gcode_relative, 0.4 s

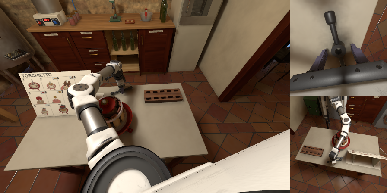R 887 -44 33, -1 1 -100, 99 10 -1, 66. Base. Camera 242 -25 694, 60 -21 -77, -33 -95 0

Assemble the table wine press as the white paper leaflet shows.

G91 G1 X0.3 Y-0.1 Z-12.1 A0.1 B-0.1 C0.0 S15.1
